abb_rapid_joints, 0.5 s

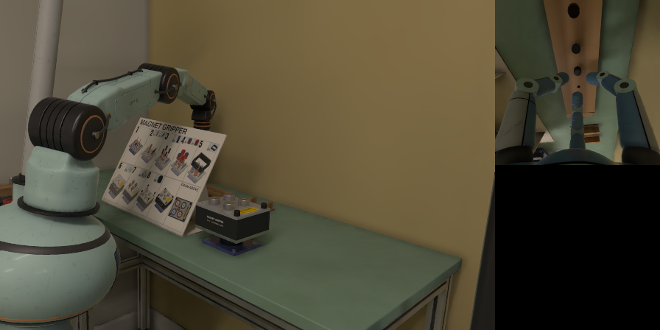R joints -47 66 36 -6 72 67, 457 519 76, 0 1 -100, 95 -31 0, 29, tips 0 -23 146, 20 11 146, -19 11 146. Torso joints 268. Base. Camera -120 -1060 472, 42 88 -22, 90 -43 5
MoveAbsJ [-47.3,65.8,36.3,-6.2,71.7,66.7], vmax, fine, tool0;
g_MoveTo 29.2;
Set_thumb [0.0,-22.8,146.3];
Set_index [19.6,11.5,146.4];
Set_middle [-19.4,11.1,146.1];
Set_torso [267.9];
Set_base [0.0,0.0,0.0];

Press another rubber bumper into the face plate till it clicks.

MoveAbsJ [-46.9,68.8,36.2,-6.2,68.9,66.6], vmax, fine, tool0;
g_MoveTo 29.1;
Set_thumb [0.0,-23.2,146.3];
Set_index [19.5,11.5,146.5];
Set_middle [-19.7,11.2,146.3];
Set_base [-0.1,-0.2,0.0];
